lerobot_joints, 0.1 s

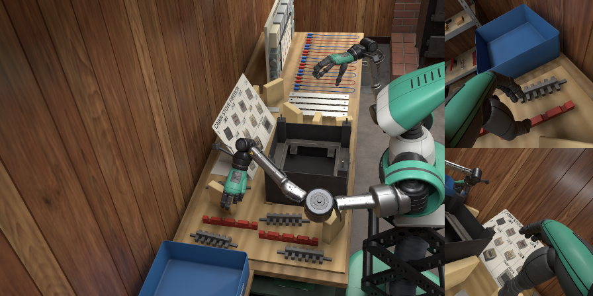R joints 25 48 53 124 99 -97 -8, 362 -362 314, 47 33 -82, 68 46 57, 96, tips 15 -12 123, 21 106 124, 4 106 125, -13 107 122, -28 104 102. L joints 92 21 -64 61 33 -115 117, 668 236 152, 25 -3 -97, 1 -100 4, 38, tips 15 -20 125, 24 -74 125, 6 -73 125, -10 -40 66, -22 -39 60. Torso joints 227. Base. Camera 258 1339 1360, 26 -73 -63, -96 -25 -11
{"right_j1.pos": 24.7, "right_j2.pos": 48.1, "right_j3.pos": 52.6, "right_j4.pos": 124.3, "right_j5.pos": 99.1, "right_j6.pos": -97.2, "right_j7.pos": -8.1, "right_grip.pos": 100, "right_thumb_x.pos": 15.0, "right_thumb_y.pos": -12.1, "right_thumb_z.pos": 123.1, "right_index_x.pos": 21.1, "right_index_y.pos": 105.7, "right_index_z.pos": 124.2, "right_middle_x.pos": 4.0, "right_middle_y.pos": 106.3, "right_middle_z.pos": 125.3, "right_ring_x.pos": -12.5, "right_ring_y.pos": 106.7, "right_ring_z.pos": 121.6, "right_little_x.pos": -28.1, "right_little_y.pos": 104.4, "right_little_z.pos": 102.2, "left_j1.pos": 92.3, "left_j2.pos": 20.7, "left_j3.pos": -63.5, "left_j4.pos": 60.9, "left_j5.pos": 32.8, "left_j6.pos": -114.6, "left_j7.pos": 116.7, "left_grip.pos": 40, "left_thumb_x.pos": 15.2, "left_thumb_y.pos": -20.3, "left_thumb_z.pos": 124.5, "left_index_x.pos": 23.5, "left_index_y.pos": -73.5, "left_index_z.pos": 125.4, "left_middle_x.pos": 6.0, "left_middle_y.pos": -73.4, "left_middle_z.pos": 125.3, "left_ring_x.pos": -10.1, "left_ring_y.pos": -40.4, "left_ring_z.pos": 66.1, "left_little_x.pos": -21.6, "left_little_y.pos": -39.0, "left_little_z.pos": 59.7, "t1.pos": 226.9, "forward.pos": 0.0, "left.pos": 0.0, "turn_left.pos": 0.0}

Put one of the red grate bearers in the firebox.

{"right_j1.pos": 24.8, "right_j2.pos": 48.1, "right_j3.pos": 52.5, "right_j4.pos": 124.3, "right_j5.pos": 99.1, "right_j6.pos": -97.1, "right_j7.pos": -8.1, "right_grip.pos": 100, "right_thumb_x.pos": 14.9, "right_thumb_y.pos": -12.0, "right_thumb_z.pos": 123.1, "right_index_x.pos": 21.1, "right_index_y.pos": 105.6, "right_index_z.pos": 124.3, "right_middle_x.pos": 3.9, "right_middle_y.pos": 106.3, "right_middle_z.pos": 125.3, "right_ring_x.pos": -12.6, "right_ring_y.pos": 106.7, "right_ring_z.pos": 121.6, "right_little_x.pos": -28.2, "right_little_y.pos": 104.3, "right_little_z.pos": 102.2, "left_j1.pos": 90.4, "left_j2.pos": 21.1, "left_j3.pos": -63.6, "left_j4.pos": 61.4, "left_j5.pos": 32.3, "left_j6.pos": -113.4, "left_j7.pos": 117.5, "left_grip.pos": 36, "left_thumb_x.pos": 15.2, "left_thumb_y.pos": -23.3, "left_thumb_z.pos": 124.5, "left_index_x.pos": 23.5, "left_index_y.pos": -70.5, "left_index_z.pos": 125.4, "left_middle_x.pos": 6.0, "left_middle_y.pos": -70.5, "left_middle_z.pos": 125.3, "left_ring_x.pos": -10.5, "left_ring_y.pos": -40.5, "left_ring_z.pos": 65.8, "left_little_x.pos": -21.4, "left_little_y.pos": -39.0, "left_little_z.pos": 59.7, "t1.pos": 226.9, "forward.pos": 0.0, "left.pos": 0.2, "turn_left.pos": 0.0}
